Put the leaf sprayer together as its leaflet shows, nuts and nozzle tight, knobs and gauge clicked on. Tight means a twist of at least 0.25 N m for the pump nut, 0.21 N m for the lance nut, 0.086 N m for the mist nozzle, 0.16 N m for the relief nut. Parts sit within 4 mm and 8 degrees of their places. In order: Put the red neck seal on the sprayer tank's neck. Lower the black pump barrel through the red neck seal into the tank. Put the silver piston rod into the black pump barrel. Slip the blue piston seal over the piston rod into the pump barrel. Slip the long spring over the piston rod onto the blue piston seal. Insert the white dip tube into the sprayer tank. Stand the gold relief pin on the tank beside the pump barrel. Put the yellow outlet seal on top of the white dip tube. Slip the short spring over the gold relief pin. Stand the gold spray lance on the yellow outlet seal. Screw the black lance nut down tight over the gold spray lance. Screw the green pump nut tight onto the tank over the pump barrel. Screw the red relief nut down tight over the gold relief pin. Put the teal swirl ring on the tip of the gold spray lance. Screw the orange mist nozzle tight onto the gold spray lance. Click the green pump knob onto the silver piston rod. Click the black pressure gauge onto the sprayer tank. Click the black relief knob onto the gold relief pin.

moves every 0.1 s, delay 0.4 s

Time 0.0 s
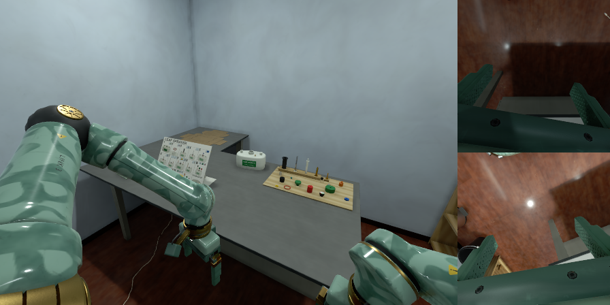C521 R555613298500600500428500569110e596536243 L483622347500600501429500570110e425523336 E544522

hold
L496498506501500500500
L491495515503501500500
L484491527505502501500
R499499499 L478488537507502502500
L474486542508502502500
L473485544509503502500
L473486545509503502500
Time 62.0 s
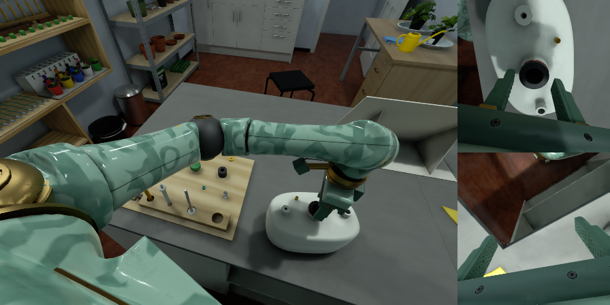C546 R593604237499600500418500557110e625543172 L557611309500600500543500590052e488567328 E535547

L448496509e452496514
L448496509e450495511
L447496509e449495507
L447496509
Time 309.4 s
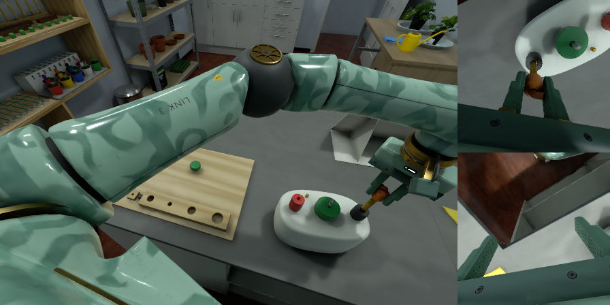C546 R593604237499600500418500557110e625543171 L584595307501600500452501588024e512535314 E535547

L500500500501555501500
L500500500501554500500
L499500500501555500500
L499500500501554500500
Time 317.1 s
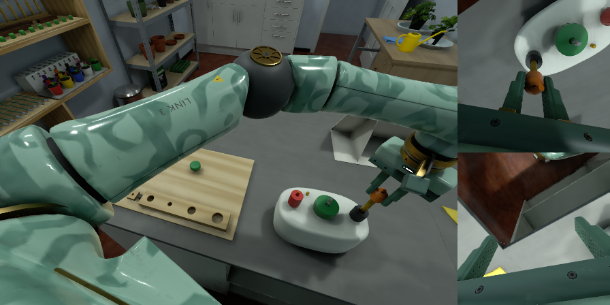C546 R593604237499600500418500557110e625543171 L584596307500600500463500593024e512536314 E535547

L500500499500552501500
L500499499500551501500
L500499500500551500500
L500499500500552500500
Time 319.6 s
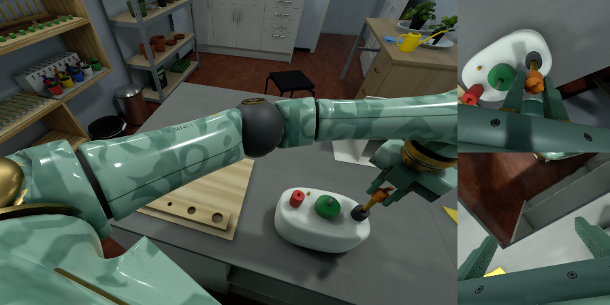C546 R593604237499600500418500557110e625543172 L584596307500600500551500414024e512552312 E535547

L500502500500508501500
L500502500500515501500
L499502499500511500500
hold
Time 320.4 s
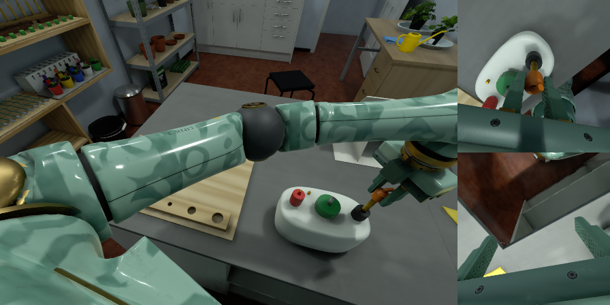C546 R593604237499600500418500557110e625543171 L584596307500600500526500404024e512553312 E535547

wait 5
L500501500
L500502500500502500500
L499503500500508500500
L499503500500514501500
L499503500500511501500
hold
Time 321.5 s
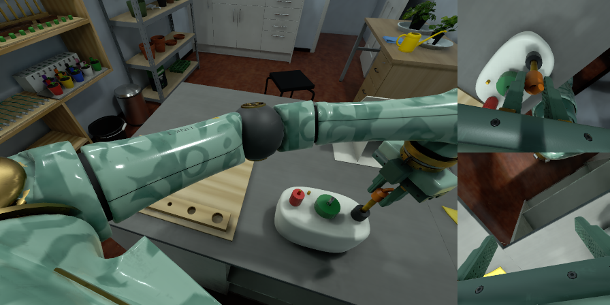C546 R593604237500600500418500557110e625543172 L584596307500600500526500403024e513553312 E535547

hold
L500502500501501500529
hold
L500501499500500500500
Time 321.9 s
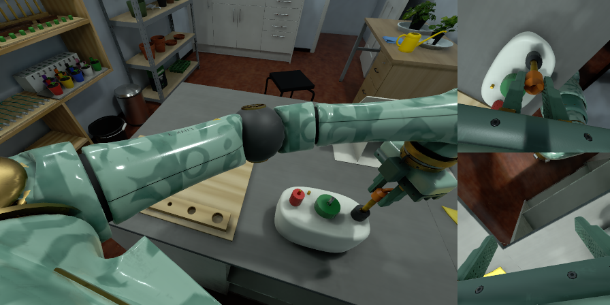C546 R593604237500600500418500557110e625543172 L584596307500600500513500401024e513553311 E535547

hold
hold
L499496500
L499492500
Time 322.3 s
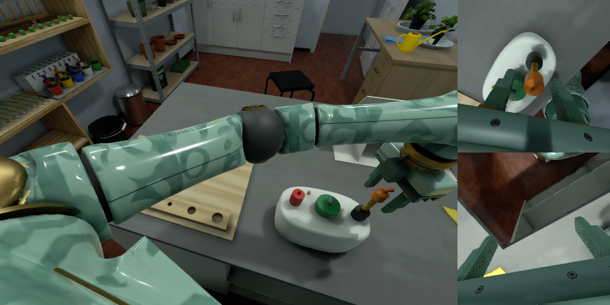C546 R593604237499600500418500557110e624543171 L584597307500600500512500401053e513554311 E535547

L500486500
L500480500
L499475500
L497472501
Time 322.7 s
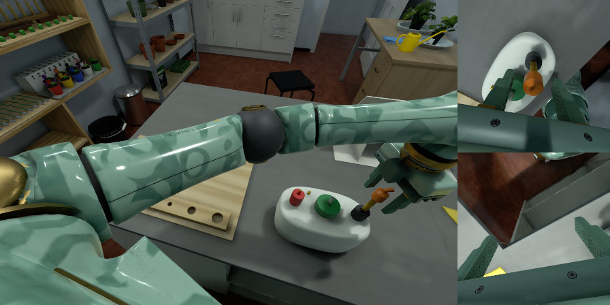C546 R593604237499600500418500557110e625543171 L583596307500600500512500401053e513553311 E535547

L490472505500496500500
L481477510500492500500
L469494516500490500500
L459510521500488501500
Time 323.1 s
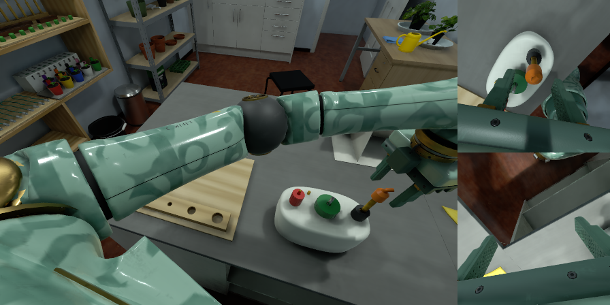C546 R593604237499600500418500557110e625543171 L583587307500600500512500401053e513546312 E535547

L455518523499487501500
L455520523499487501500
L455521523499488501500
L455521523499487501500
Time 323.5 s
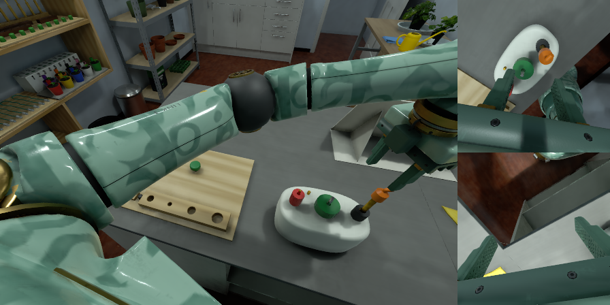C546 R593604237499600500418499557110e625543171 L574581312501600501524501403053e502545324 E535547

L455521523500487500500
L455521523500487500500
L456520522499487501500
L456520522499487501500
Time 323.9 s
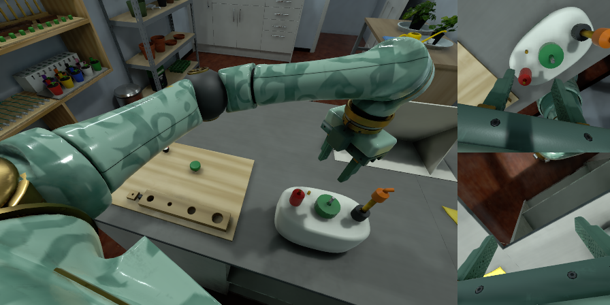C546 R593604237499600500418499557110e625543171 L555589322500600500542500409053e483551335 E535547

L457520523500488501500
L456520523500488501500
L457520522500488500500
L456520522500487500500
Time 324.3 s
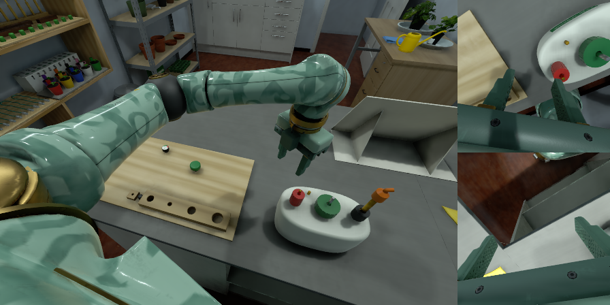C546 R593604237499600500418500557110e625543171 L536598332501600500559500419053e462556340 E535547

L456519522500487500500
L456520523500488501500
L457520523500488501500
L457520522500487500500
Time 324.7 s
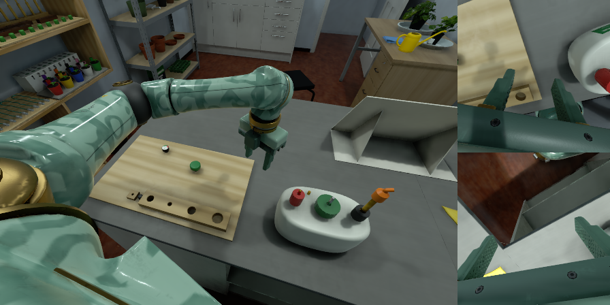C546 R593604237499600500418500557110e625543171 L516607342501600500573500431053e442560340 E535547

L457519522500487500500
L457519522500488500500
L458519522500488500500
L459520522500488500500
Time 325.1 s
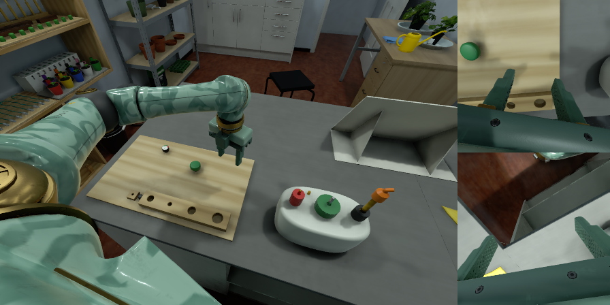C546 R593604237499600500418500557110e625543171 L497615352500600500584500447053e425561335 E535547

L467521517500489500500
L478522511500491500500
L489518506501494500500
L496512501501497500500
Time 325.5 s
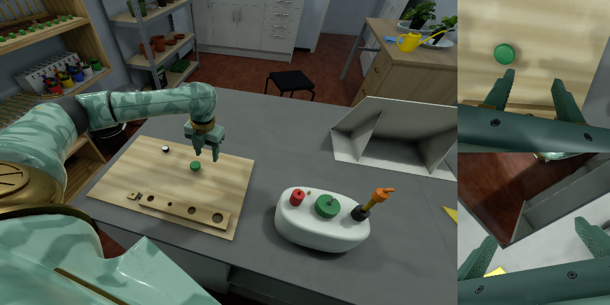C546 R593604237499600500418500557110e625543171 L479624362500600500593500463053e413560330 E535547

L500505499
hold
hold
hold
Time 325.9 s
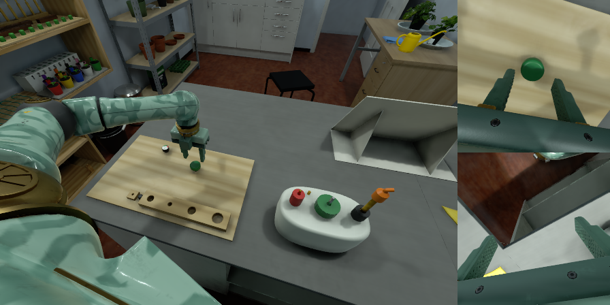C546 R593604237499600500418500557110e625543171 L470633366500600500597500475053e411562328 E535547

hold
hold
L501500500
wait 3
L498506498
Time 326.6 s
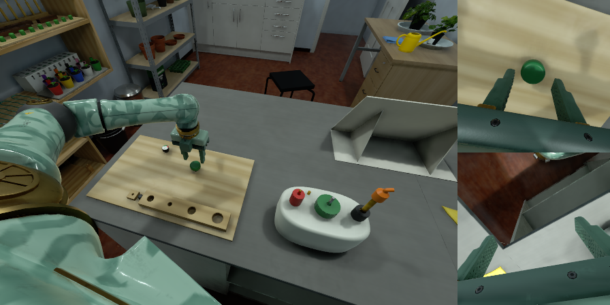C546 R593604237500600500418500557110e625543171 L470633366500600500597500475053e411562328 E535547

L497512497
L498517498
L499518500
L500515500
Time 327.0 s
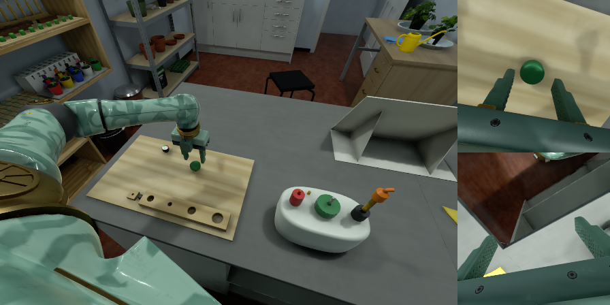C546 R593604237500600500418500557110e625543171 L470635366500600500597500475053e411562328 E535547

L500510499500500500500
L500505499
hold
hold
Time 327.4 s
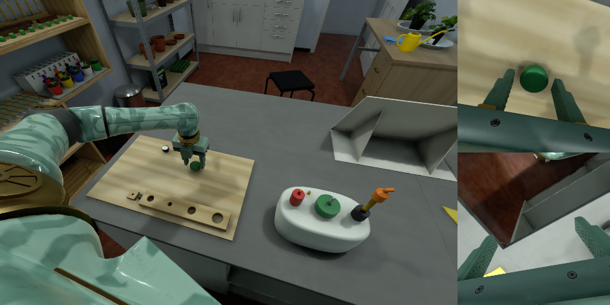C546 R593604237500600500418500557110e625543171 L470642366500600500597500475053e412565327 E535547

L500499500500500500460
L499500500500500500460
L500500500500500500460
L500500500500500500490
L500499500500500500490
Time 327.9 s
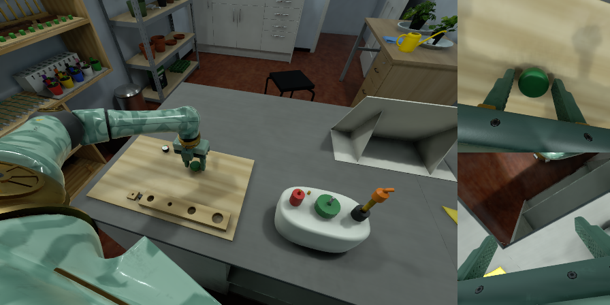C546 R593604237500600500418500557110e625543171 L470643366500600500597500475053e413566327 E535547

L500498500500500500490
L500496500
L499492499
L500488499
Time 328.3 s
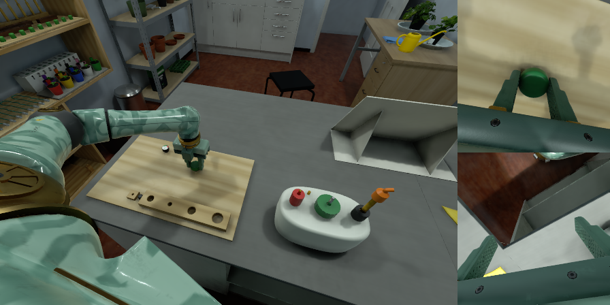C546 R593604237500600500418500557110e625543171 L470643366500600500597500475038e413566327 E535547

L505483497500499500500
L512479493500498500500
L525477485500497500500
L536477479500497500500
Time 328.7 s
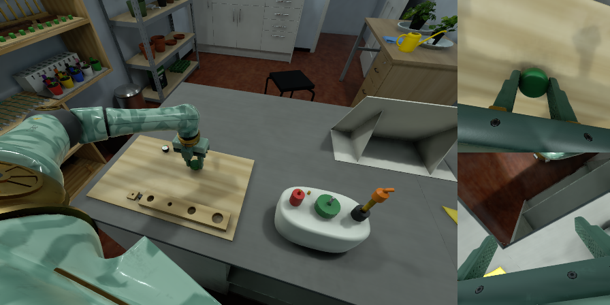C546 R593604237500600500418500557110e625543171 L470639366500600500597500475038e412564327 E535547

L541477476500497500500
L542476476500496500500
L543475475499496500500
L544475475499497500500
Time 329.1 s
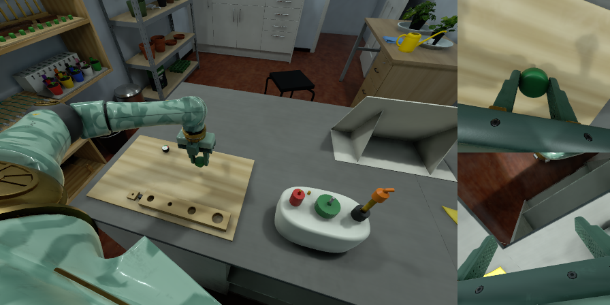C546 R593604237500600500418500557110e625543171 L480631360500600500598500479038e416563330 E535547

L543476475500497501500
L543476475500496500500
L542476475500496500500
L543476475500496500500
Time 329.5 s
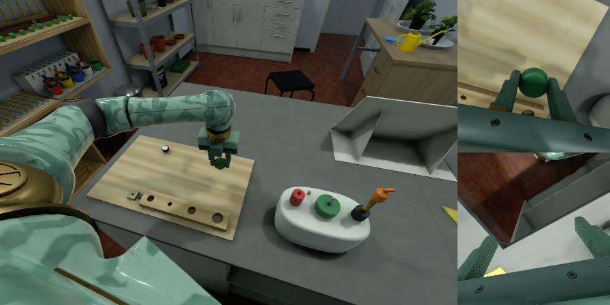C546 R593604237500600500418500557110e625543171 L502619348500600500599500485038e428564335 E535547

L543476475500496500500
L543476475500496499500
L543476476500497499500
L544476475500497500500
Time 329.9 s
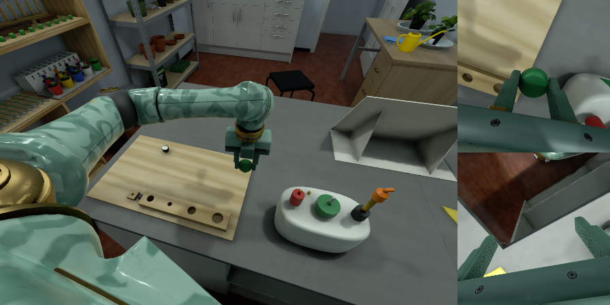C546 R593604237500600500418500557110e625543171 L518610338500600500600500490038e447560340 E535547

L544479474500496500500
L544482474500496499500
L545483474500496499500e547489484
L544487475500497499500
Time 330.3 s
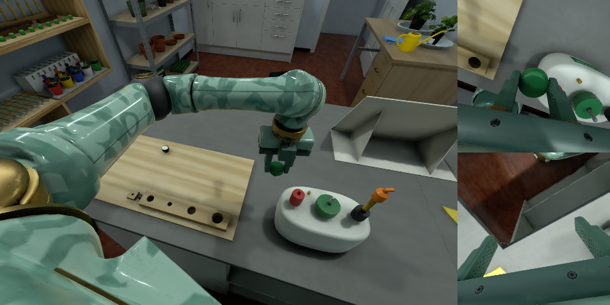C546 R593604237500600500418500557110e625543171 L538599327499600500600501495038e468552340 E535547

L538500478500497499500
L528514484500497499500
L514519492500498499500
L504516498
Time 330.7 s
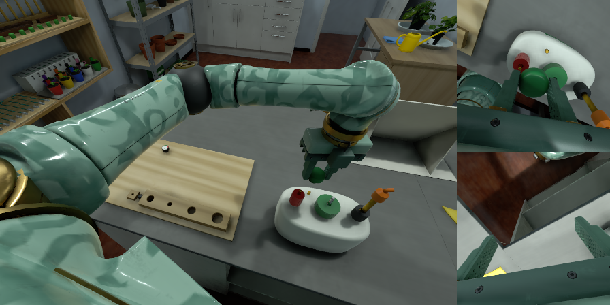C546 R593604237500600500418500557110e625543171 L557593316499600500600501501038e488547333 E535547

L500510500
hold
hold
hold
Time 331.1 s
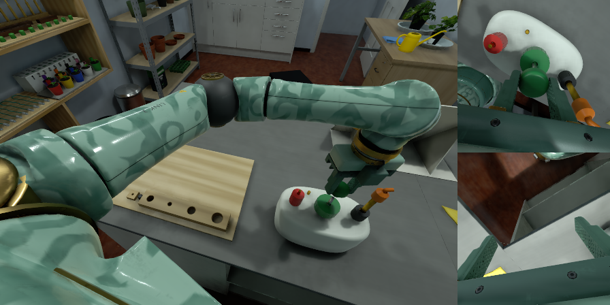C546 R593604237500600500418500557110e625543171 L565599312500600500600500504038e495550328 E535547

hold
hold
L499500500
hold
hold
L499499500
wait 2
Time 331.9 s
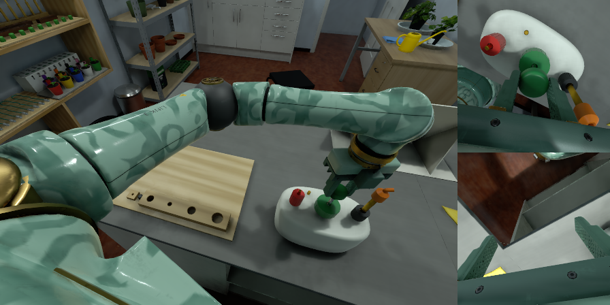C546 R593604237499600500418500557110e625543171 L565600312500600500600500504038e495551329 E535547

L500502499
L501504499
L501506499
L500507498
L500505498
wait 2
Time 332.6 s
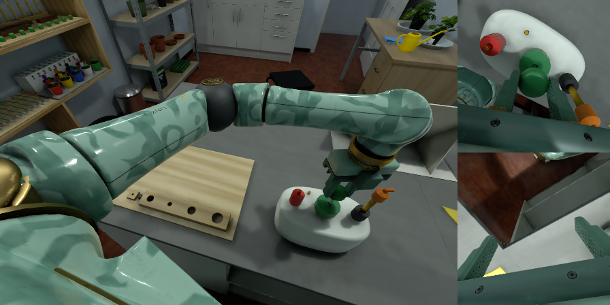C546 R593604237499600500418500557110e625543171 L565601312500600500600500504038e495552328 E535547

hold
L499503500
L499505500
L499504500
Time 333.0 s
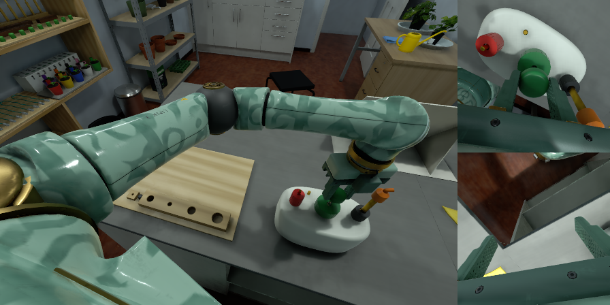C546 R593604237499600500418500557110e625543171 L565603311500600500600500504038e495553328 E535547

L500502500
hold
hold
L499504500
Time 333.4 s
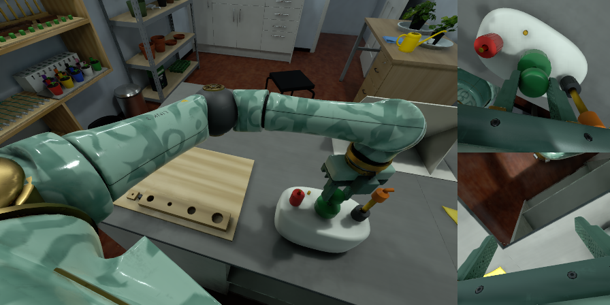C546 R593604237499600500418500557110e625543171 L565605311500600500600500504038e495554328 E535547

L499507500
L499509500500499500500
L500510500
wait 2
L499505500
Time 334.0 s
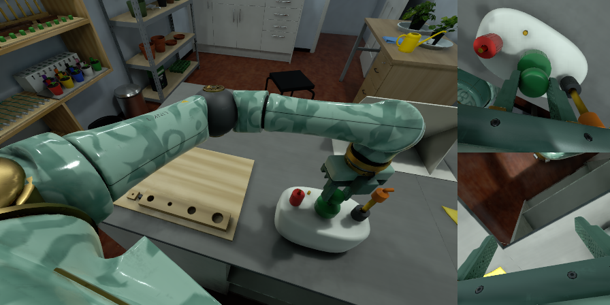C546 R593604237500600500418500557110e625543172 L565605312500600500600500504038e495555328 E535547

L499500500
L499498500
L499496500
hold
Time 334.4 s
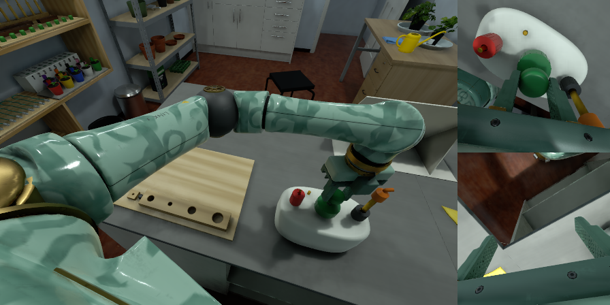C546 R593604237500600500418500557110e625543172 L565605312500600500600500505038e495555328 E535547

hold
L500501500
L500504499
hold
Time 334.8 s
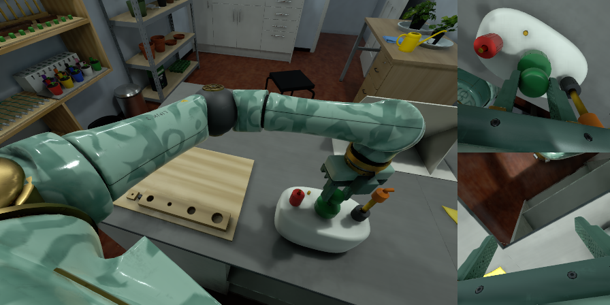C546 R593604237499600500418500557110e625543171 L565604312500600500600500505038e495554328 E535547

hold
hold
L499501500500500500510
hold
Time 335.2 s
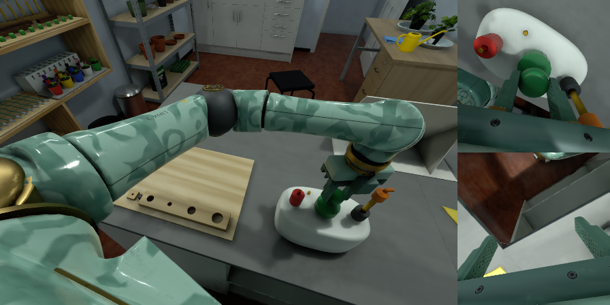C546 R593604237500600500418500557110e625543171 L565605312500600500600500505038e495554328 E535547

hold
hold
L500497499
L500494500
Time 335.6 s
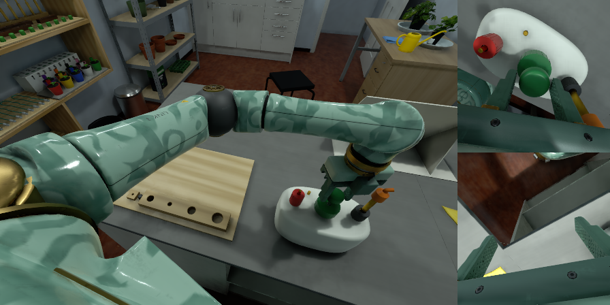C546 R593604237499600500418500557110e625543171 L565605312500600500600500505048e495555328 E535547

L500488500
L499481500
L494477503500499500500
L486476508500498500500
L474484515500496500500
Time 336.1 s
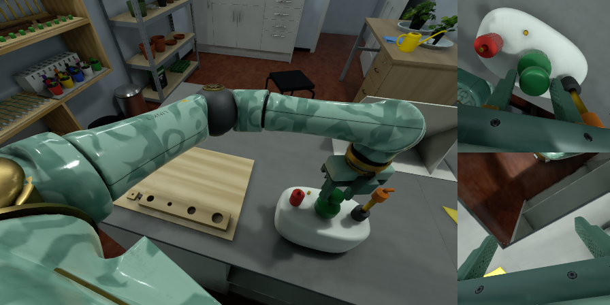C546 R593604237499600500418500557110e625543171 L565604312500600500600500505048e495553328 E535547

L462499523500495500500
L456510527499494501500e456510519
L453514528499494501500e453513516
L453514527500494501500e451511513
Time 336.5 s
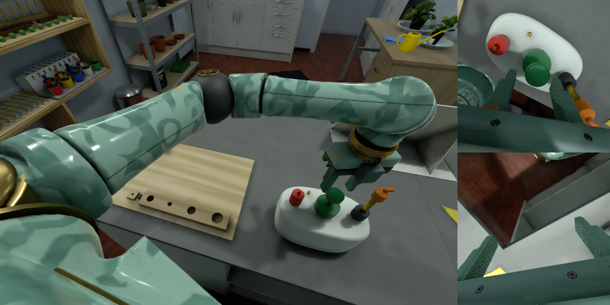C546 R593604237499600500418500557110e624543171 L561594314501600500600499507048e489546333 E535547

L454513526500494500500
L454514527500494500500
L454515528500494501500
L454514528500494501500
